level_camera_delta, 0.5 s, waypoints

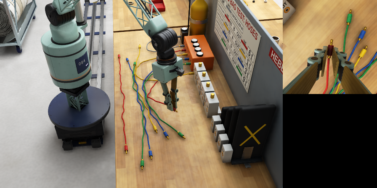R 103 1009 1095, 10 99 -13, -78 0 -63, 13. Base. Camera 1895, -3 65 76, 100 4 0

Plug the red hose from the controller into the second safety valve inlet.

R508501612502459502487 B500500500
